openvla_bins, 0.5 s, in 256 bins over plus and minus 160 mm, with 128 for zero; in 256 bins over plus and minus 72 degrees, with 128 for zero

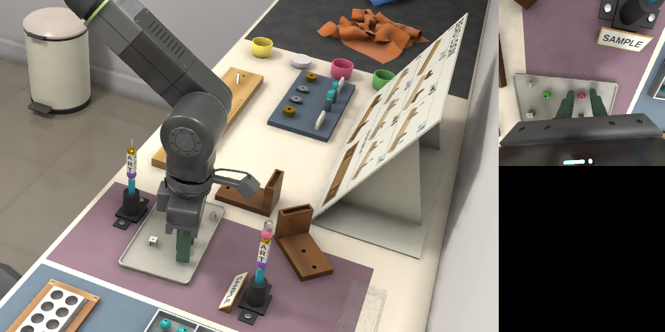R -100 125 1027, -11 79 61, -10 60 -80, 29. Camera 1571, 11 -79 -61

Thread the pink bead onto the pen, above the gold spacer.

128 128 128 128 128 128 39
